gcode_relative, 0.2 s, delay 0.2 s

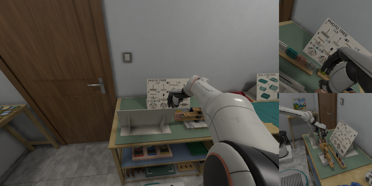R 539 -146 171, 1 0 -100, 100 -1 1, 26, tips 21 43 176, 33 90 178, 9 90 178, -14 57 93, -30 55 85. Base. Camera 29 148 635, 84 -8 -53, -9 -100 0

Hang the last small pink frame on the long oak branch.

G91 G1 X23.7 Y32.6 Z-10.9 A-0.3 B0.4 C0.4 S25.8
